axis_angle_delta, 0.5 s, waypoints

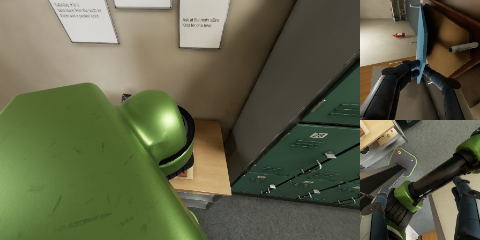R 235 -243 1355, 1 0 -100, 60 -80 1, 126, tips 0 -75 146, 12 74 147, -12 74 147. L -170 850 900, -94 -1 -35, 35 -18 -92, 0, tips 0 10 145, 12 -7 145, -12 -6 147. Base. Head 66 46. Camera 65 76 1555, 28 63 -72, 91 -41 0

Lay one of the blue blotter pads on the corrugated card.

right position: 0.0 0.0 0.0
left position: 0.6 -0.4 -3.3; rotation: 0.64 -0.74 0.20 7.0; thumb: 0.0 -1.7 -0.8; index: 0.0 1.3 -0.6; middle: 0.0 1.6 -0.8
base: 0.0 0.0 0.0
